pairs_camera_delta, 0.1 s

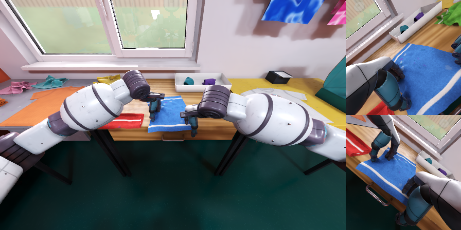R 90 62 585, 1 77 63, -16 -62 76, 66, tips 21 15 153, 30 101 154, 6 102 155. L -101 -7 662, -2 79 62, -17 61 -78, 66, tips 21 -15 153, 29 -102 155, 6 -102 155. Base. Head 0 42. Camera 1220, 0 -74 -67

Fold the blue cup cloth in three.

R: position x=+0 y=+1 z=+1 rotation rx=-0.3 ry=+0.0 rz=+0.0 thumb thumb_x=+0 thumb_y=+0 thumb_z=+0 index index_x=+0 index_y=-1 index_z=+1 middle middle_x=+0 middle_y=-1 middle_z=+0 | L: position x=+0 y=+2 z=+2 rotation rx=-0.3 ry=+0.0 rz=+0.0 grip=+1 thumb thumb_x=+0 thumb_y=+0 thumb_z=+0 index index_x=+1 index_y=-1 index_z=+0 middle middle_x=+0 middle_y=-1 middle_z=+0 | base forward=+0 left=+0 turn_left=+0.0
